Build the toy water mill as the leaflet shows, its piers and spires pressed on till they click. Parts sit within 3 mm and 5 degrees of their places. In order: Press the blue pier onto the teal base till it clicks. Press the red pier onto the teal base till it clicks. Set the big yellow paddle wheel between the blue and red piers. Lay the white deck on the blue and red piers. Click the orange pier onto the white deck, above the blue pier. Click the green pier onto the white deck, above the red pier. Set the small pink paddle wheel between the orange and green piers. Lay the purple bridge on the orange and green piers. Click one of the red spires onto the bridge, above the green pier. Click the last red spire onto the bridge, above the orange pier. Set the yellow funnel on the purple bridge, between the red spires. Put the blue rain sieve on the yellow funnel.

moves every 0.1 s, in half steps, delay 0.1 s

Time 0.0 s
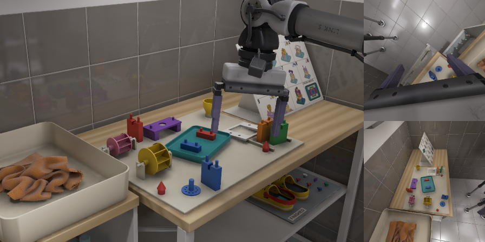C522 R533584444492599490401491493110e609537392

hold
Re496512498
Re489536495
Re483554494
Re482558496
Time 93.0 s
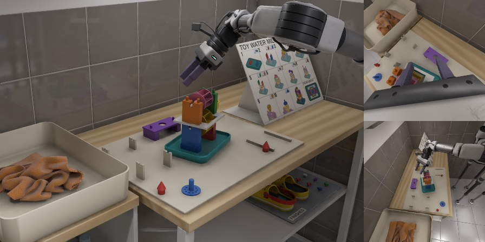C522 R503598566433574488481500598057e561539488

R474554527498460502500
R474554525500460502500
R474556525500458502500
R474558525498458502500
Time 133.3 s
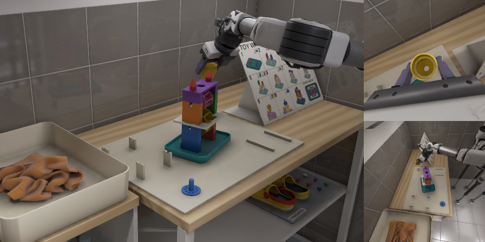C522 R523591591468576557587500549057e568543470

R484412423500520500500
R486420417500522500500
R487428411500522500500
R490452400500520500500
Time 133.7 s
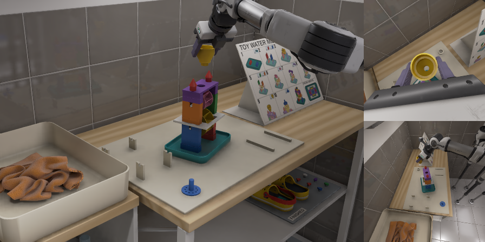C522 R519574575476575561593500536057e575545459

R493476392500518500500
R494498398500518500500
R496510414500516500500
R495520450498510500500
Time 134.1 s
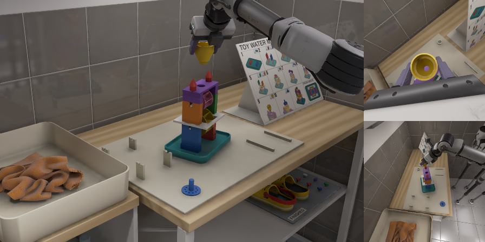C522 R518572555484575564597500524057e582553449

R494524482
R496518500498502500500
hold
R500502500
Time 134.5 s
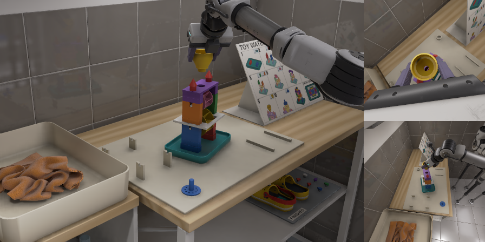C522 R517575552485576564598501522057e583556449

hold
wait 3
R500516500
R500534500
R500548500
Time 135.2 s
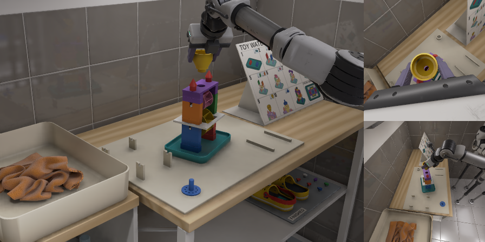C522 R517577552485576563598501522057e583557448

R500546500502500500500
R500536500
R500520500
R500512500
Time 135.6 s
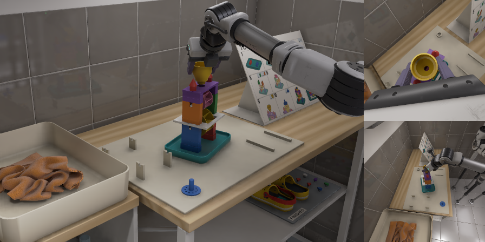C522 R517585553485575564598500522057e584562447

R500510500
R500508500
hold
hold
